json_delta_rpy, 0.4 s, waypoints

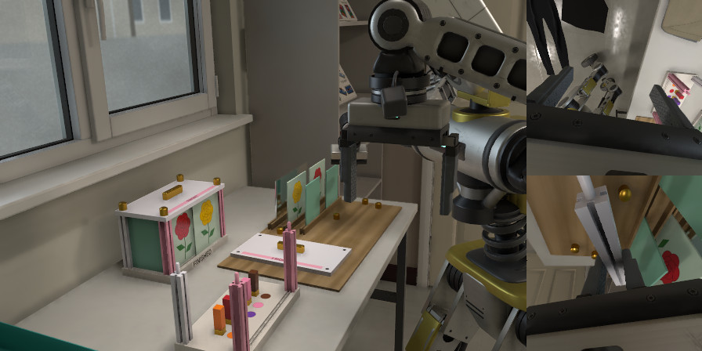R 37 -645 143, -13 -39 -91, 94 -33 1, 24. L 380 301 414, 0 0 -100, 71 -71 0, 110. Base. Camera 686 859 626, -23 -93 -28, -97 25 -4

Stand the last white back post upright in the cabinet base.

{"right": {"position": {"x": 60.7, "y": 21.5, "z": 71.1}, "rotation": {"roll": 8.1, "pitch": -5.5, "yaw": -1.9}, "grip": 0.00}, "left": {"position": {"x": 0.0, "y": 0.0, "z": -0.3}}}
